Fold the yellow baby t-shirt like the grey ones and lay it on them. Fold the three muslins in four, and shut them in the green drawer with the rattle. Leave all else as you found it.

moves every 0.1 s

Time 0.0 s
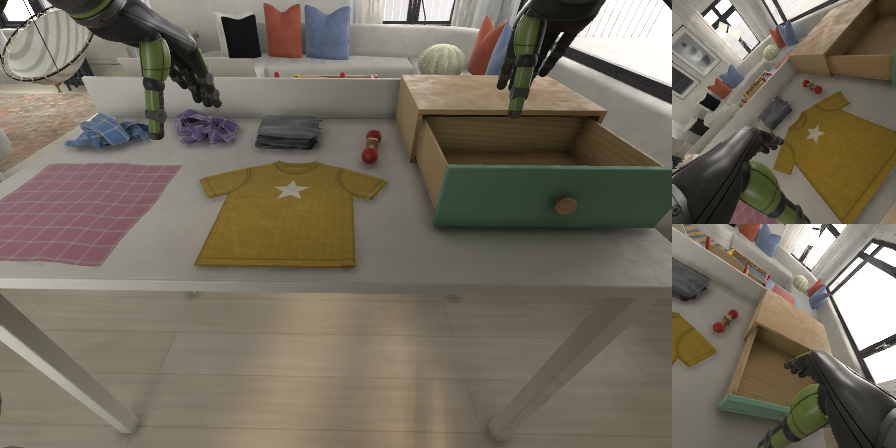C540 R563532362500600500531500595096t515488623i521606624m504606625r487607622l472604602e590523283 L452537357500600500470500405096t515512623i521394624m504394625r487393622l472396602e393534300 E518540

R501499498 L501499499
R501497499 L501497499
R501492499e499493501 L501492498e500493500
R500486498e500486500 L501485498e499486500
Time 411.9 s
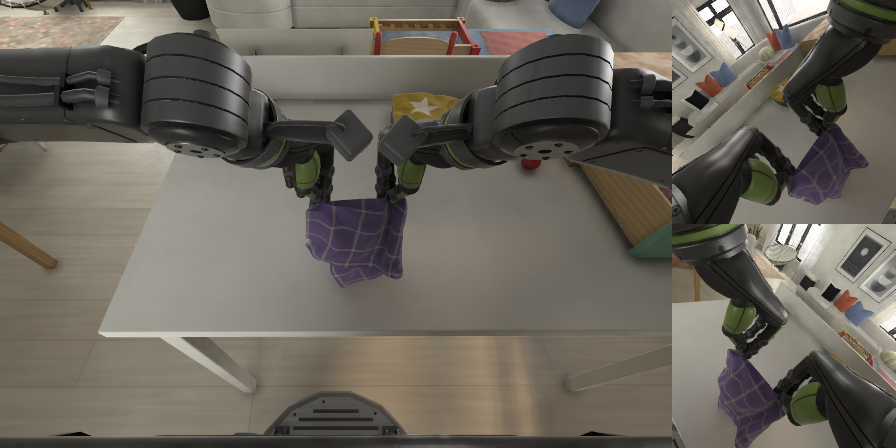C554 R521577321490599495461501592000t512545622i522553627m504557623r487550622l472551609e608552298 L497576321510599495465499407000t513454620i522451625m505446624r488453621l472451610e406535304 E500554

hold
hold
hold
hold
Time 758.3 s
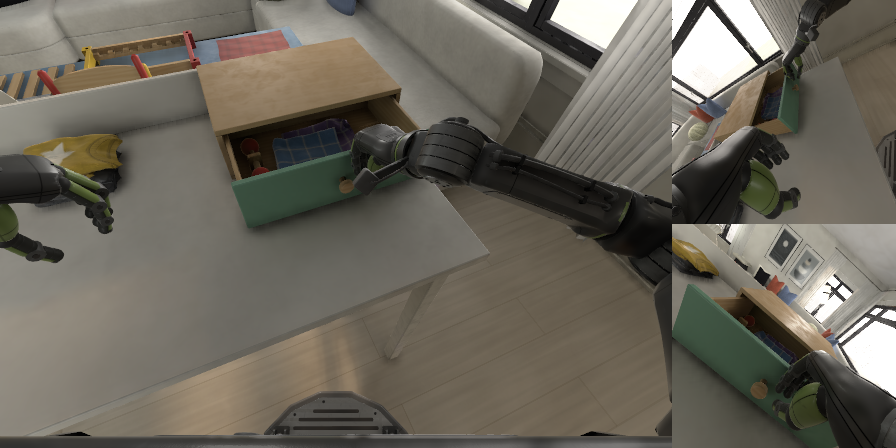C554 R515602358488596524455473585009t515535624i521558625m504559625r487559622l472561609e603574298 L424576304501600500435500424042t515481624i521425625m504425626r487424622l472423609e369553228 E500554

R494502517
R494502516
R494502516
R494502516
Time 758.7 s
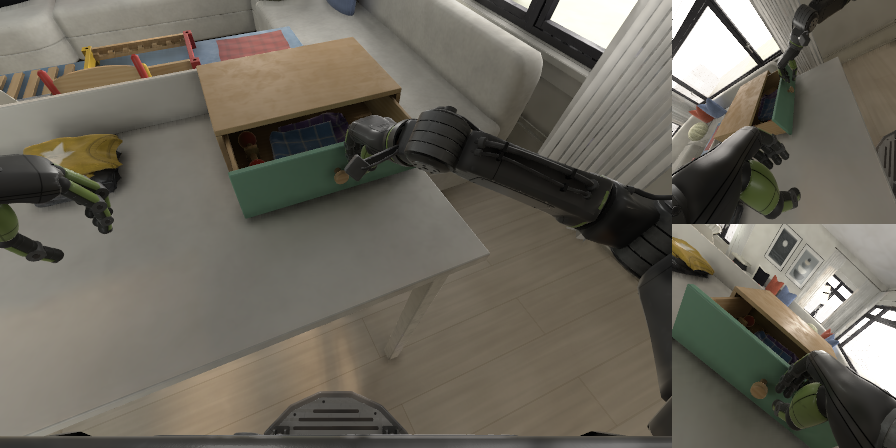C554 R513602364488596524455473585009t515535624i521558625m504559626r487559622l472561609e600574300 L424576304501600500435500424042t515481624i521425625m504425626r487424622l472423609e369553228 E500554

R494502517m500505502
R494502517
R494502516
R494502516e490495508
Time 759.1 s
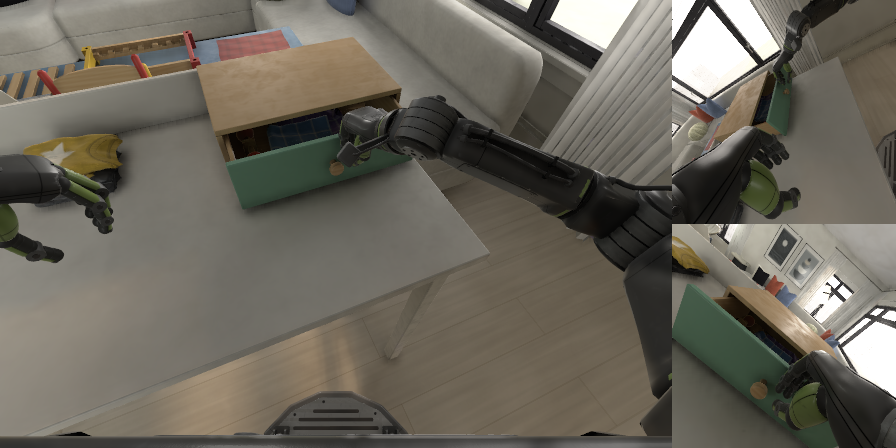C554 R511602370488596524455473585009t515535624i521558625m504559626r487559622l472561609e596574303 L424576304501600500435500424042t515481624i521425625m504425626r487424622l472423609e369553228 E500554

R494503516m500505501
R494503516
R494502516
R494502517
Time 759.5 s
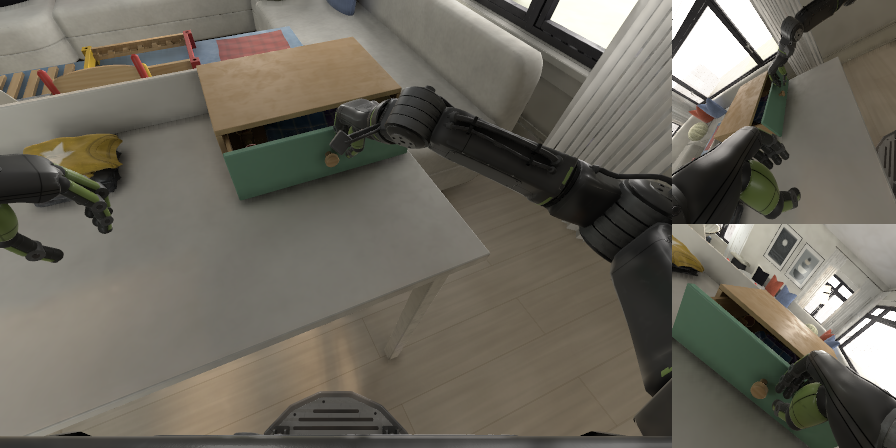C554 R508602376488596524455473585008t515535624i521558625m504558625r487559622l472561609e591572306 L424576304501600500435500424042t515481624i521425625m504425626r487424622l472423609e369553228 E500554

R494502517
R494502516
R494502516
R495502516
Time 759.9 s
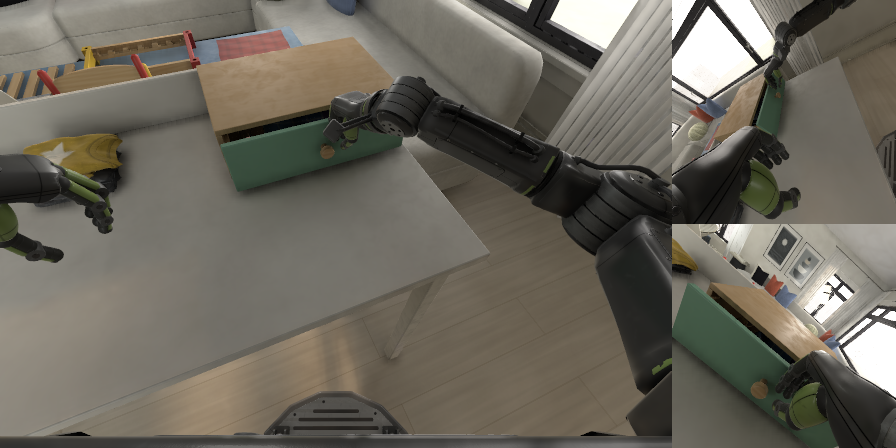C554 R506602382488596524455473585008t515535624i521558625m504558625r487559622l472561609e587572308 L424576304501600500435500424042t515481624i521425625m504425626r487424622l472423609e369553228 E500554

R496502513
R497502509
R498502506m499506502
hold
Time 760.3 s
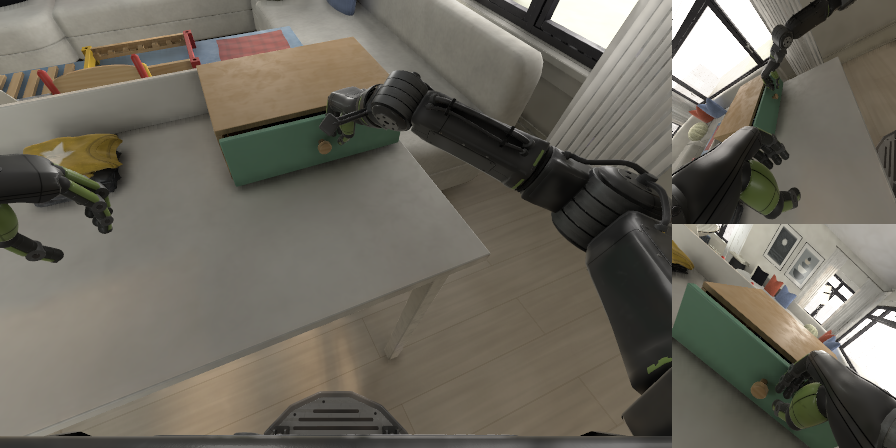C554 R505602385488596524455473585008t515535624i521558625m504558625r487559622l472561609e584571310 L424576304501600500435500424042t515481624i521425625m504425626r487424622l472423609e369553228 E500554

hold
Rm500506502
hold
R500502503
R500502504
R499503504m500506501
R499503505
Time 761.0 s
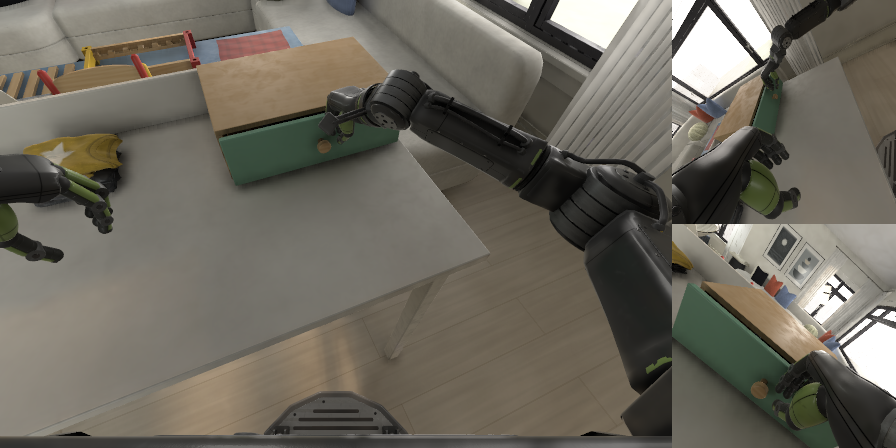C554 R504602386488596524455473585008t515535624i521558625m504558625r487559622l472561609e583571310 L424576304501600500435500424042t515481624i521425625m504425626r487424622l472423609e369553228 E500554

R499502505
R499502505
R499502505
R499502504
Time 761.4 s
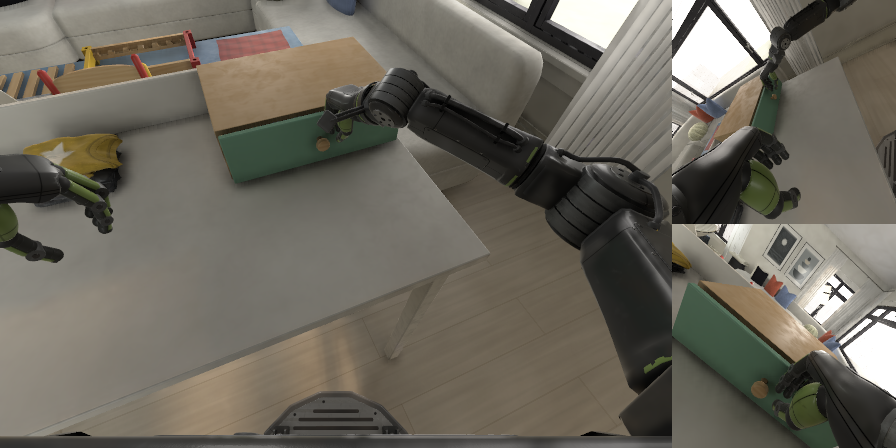C554 R504603388488596524455473585009t515535624i521558625m504558625r487559622l472561609e582571310 L424576304501600500435500424042t515481624i521425625m504425626r487424622l472423609e369553228 E500554

R499502504m499506502
R499502505
R499502505
R500502505
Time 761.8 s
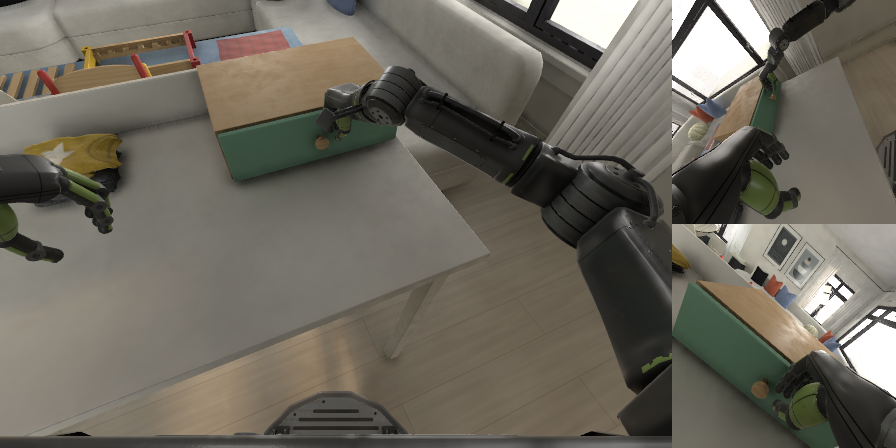C554 R503603389488596524455473585009t515535624i521558625m504559625r487559622l472561609e580571311 L424576304501600500435500424042t515481624i521425625m504425626r487424622l472423609e369553228 E500554

R500502505
R500503505
R499503506m500507502
R499503506
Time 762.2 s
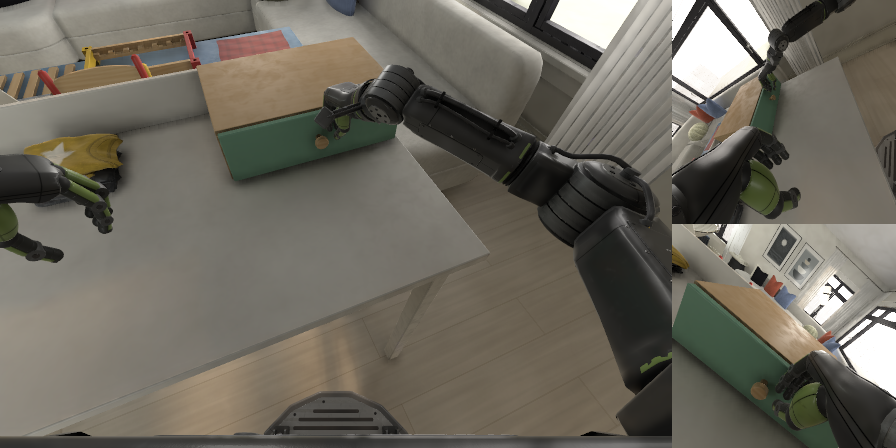C554 R502602390488596525455472585007t515535624i521558625m504555624r487559622l472561609e579570312 L424576304501600500435500424042t515481624i521425625m504425626r487424622l472423609e369553228 E500554

R499504507m500510503
R499504508
R501502502499500500500m499513504
R501503501498500500500m499515505r500502500
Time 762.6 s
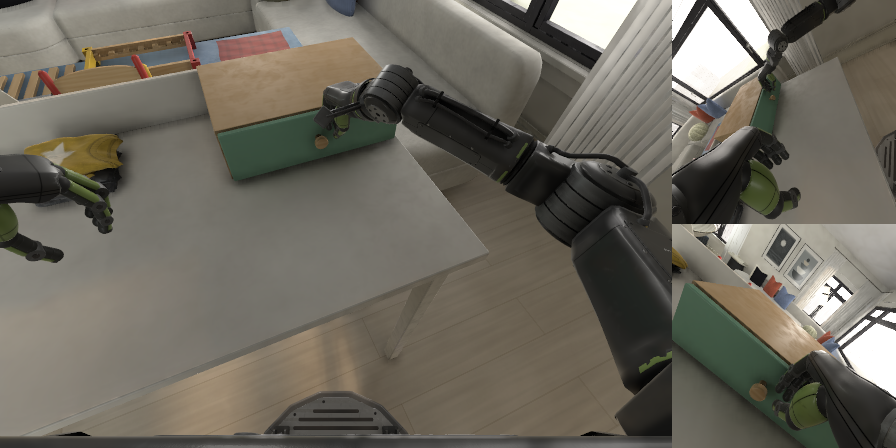C554 R502602391487596526455472585007t515535624i521558625m504555624r488558622l472561609e579571312 L424576304501600500435500424042t515481624i521425625m504425626r487424622l472423609e369553228 E500554

Rm499514504
Rm499514504
Rm499514504
Rm499514504
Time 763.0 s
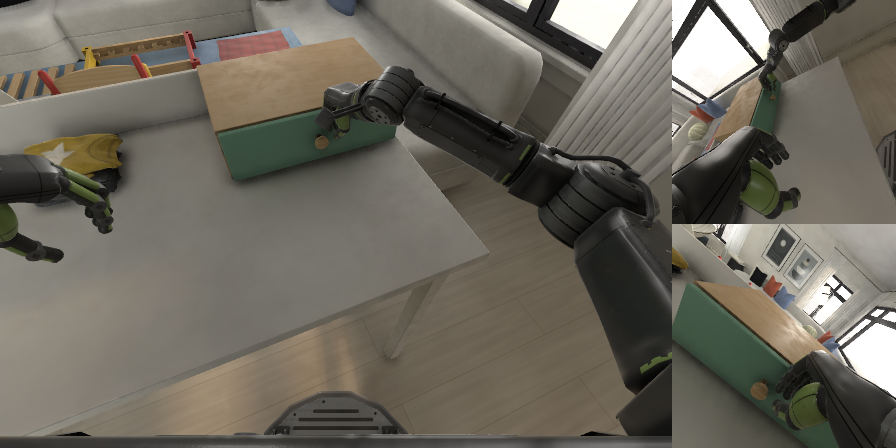C554 R503602390487596525455472585008t515535624i521558625m504557625r488559621l472561609e580571311 L424576304501600500435500424042t515481624i521425625m504425626r487424622l472423609e369553228 E500554

R500502503t500493500i500508500m499522502r500507500l500508500
R503502497497499499500t500481500i500520500m500536500r500517500l500515500
R507500489t500471500i500527500m500546497r500523501l498526500
R510495481i500522500m501544496r500518501l499520500
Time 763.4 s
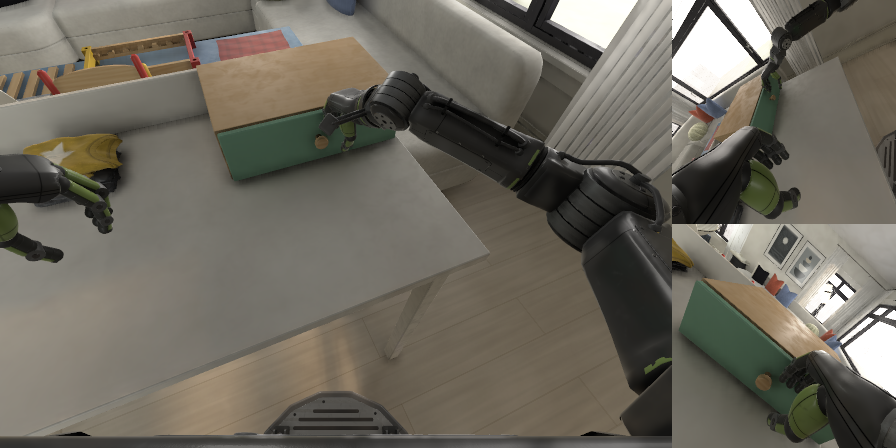C554 R505604385488597523455474585055t515513625i521581626m504583625r488579622l471583610e582571310 L424576304501600500435500424042t515481624i521425625m504425626r487424622l472423609e369553228 E500554

R512489475m501536494r500515500l502511499
R515487471l502504499
R516487469498499499500m500496502l501503499
R517486469497499499500i500501500m499486504
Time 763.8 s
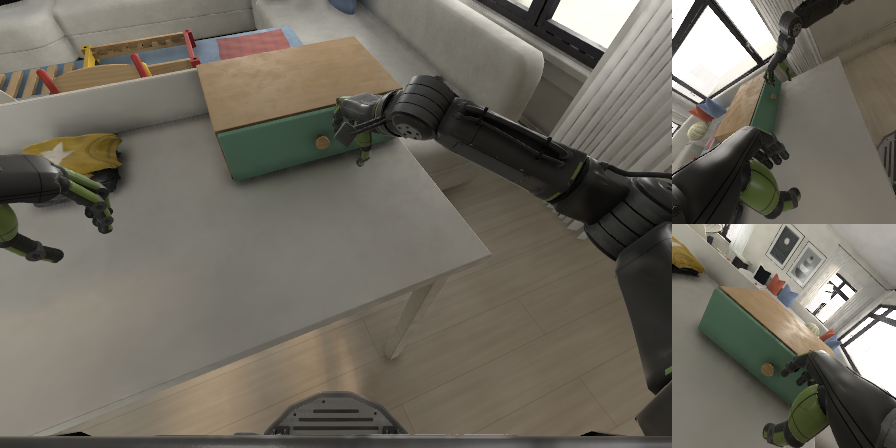C554 R511599373488597522454476585078t515505624i521589625m505605622r488590622l473591609e593571305 L424576304501600499435500424042t515481624i521425625m504425626r487424622l472423609e369553227 E500554

R518485470496499499500m499483504e521488492
R519485472496499498500m499488502
R519484474496499498500m500493501
R519482475496499498500
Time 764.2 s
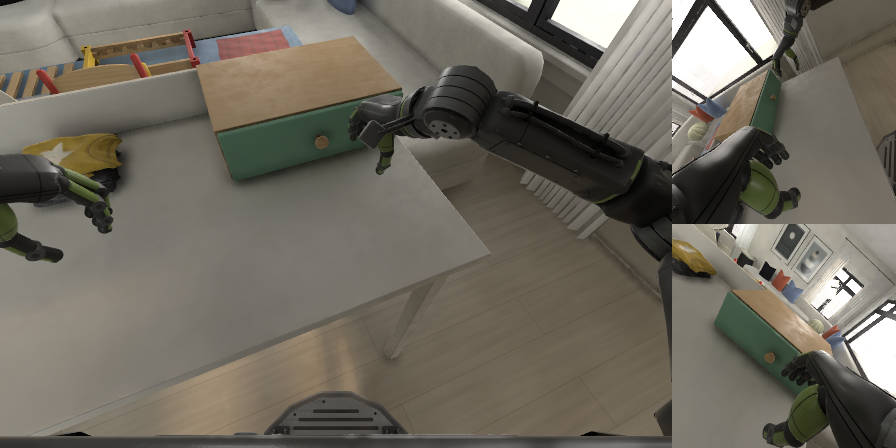C554 R519593361491598516453481586071t515504624i521589625m504590625r488590622l472591609e602567301 L424576304501600500435500424042t515481624i521425625m504425626r487424622l472423609e369553227 E500554

R520480475496499498500
R521480476496498498500
R520480478497498498500
R517482482497499498500
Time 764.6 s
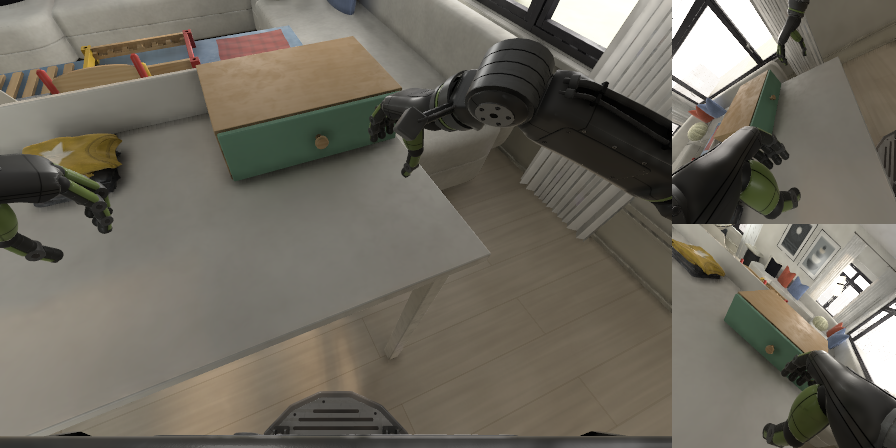C554 R527584351493599511450487586070t515504624i521589625m504590625r488590622l472591609e609561296 L424576304501600500435500424042t515481624i521425625m504425626r487424622l472423609e369553227 E500554

R512487488
R506493494
R503497498499500500500
R501499499
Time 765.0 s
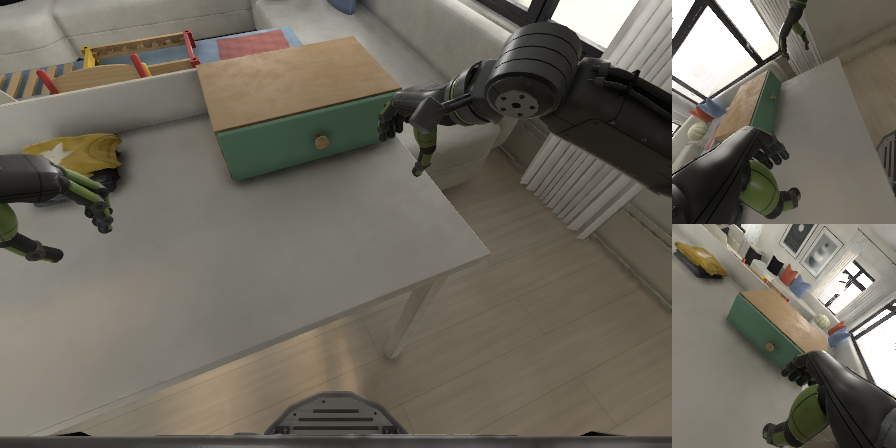C554 R529582349494599509450489586070t515504624i521589625m504590625r488590622l472591609e612559295 L424576304501600500435500424042t515481624i521425625m504425626r487424622l472423609e369553227 E500554

hold
hold
hold
hold
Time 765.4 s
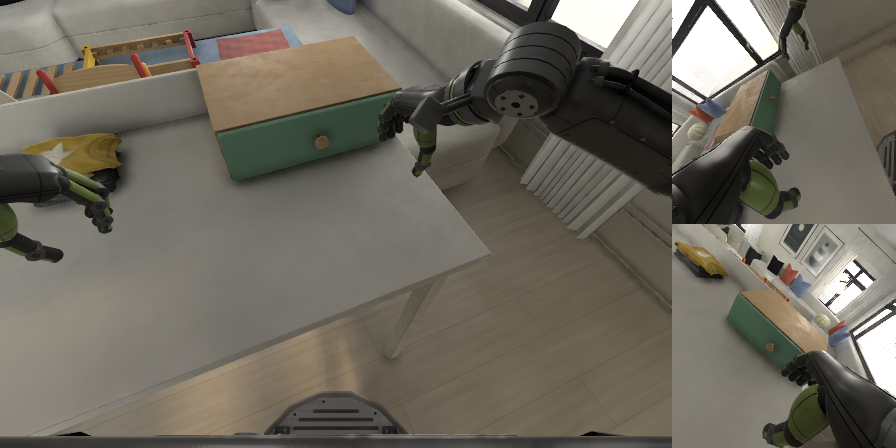C554 R529582349494599509450489586070t515504624i521589625m504590625r488590622l472591609e612559295 L424576304501600500435500424042t515481624i521425625m504425626r487424622l472423609e369553227 E500554

hold
hold
hold
hold
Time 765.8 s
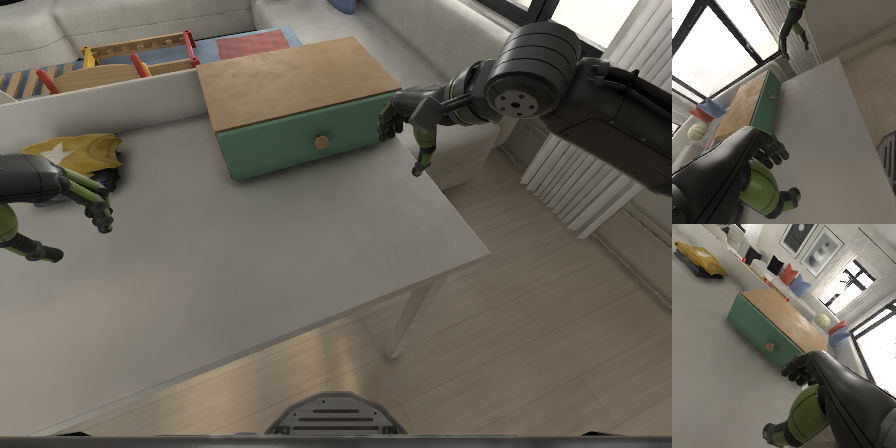C554 R529582349494599509450489586070t515504624i521589625m504590625r488590622l472591609e612559295 L424576304501600500435500424042t515481624i521425625m504425626r487424622l472423609e369553227 E500554

done
